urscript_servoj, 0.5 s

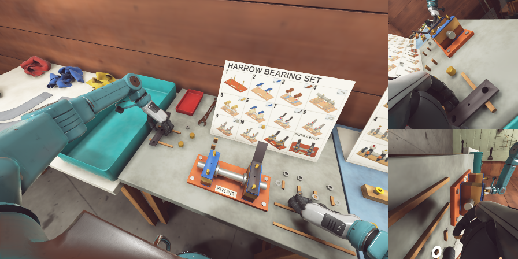R joints 27 71 -65 119 28 -7 -35, 412 -225 34, 75 5 -66, -4 100 3, 12, tips 17 28 106, 18 66 107, 6 44 74. L joints 60 41 -58 48 103 -79 -96, 515 333 17, 0 0 -100, 0 100 0, 39, tips 15 -20 124, 21 -74 125, 4 -74 125. Torso joints 351. Base. Camera 126 28 564, 61 24 -75, 36 -93 0
servoj([0.4773, 1.2473, -1.1319, 2.0798, 0.4808, -0.1229, -0.6176]) # right
rq_move(223) # right
set_thumb([0.017, 0.028, 0.106]) # right
set_index([0.018, 0.066, 0.107]) # right
set_middle([0.006, 0.044, 0.074]) # right
servoj([1.0426, 0.7201, -1.0054, 0.8439, 1.8060, -1.3834, -1.6730]) # left
rq_move(152) # left
set_thumb([0.015, -0.020, 0.124]) # left
set_index([0.021, -0.074, 0.125]) # left
set_middle([0.004, -0.074, 0.125]) # left
set_torso([0.351])
set_base([0.000, 0.000, 0.0000])

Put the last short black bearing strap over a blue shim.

set_thumb([0.017, 0.027, 0.106]) # right
set_middle([0.006, 0.044, 0.075]) # right
servoj([1.0419, 0.7211, -1.0053, 0.8464, 1.8051, -1.3823, -1.6708]) # left
rq_move(181) # left
set_thumb([0.015, -0.025, 0.124]) # left
set_index([0.021, -0.067, 0.125]) # left
set_middle([0.004, -0.067, 0.125]) # left
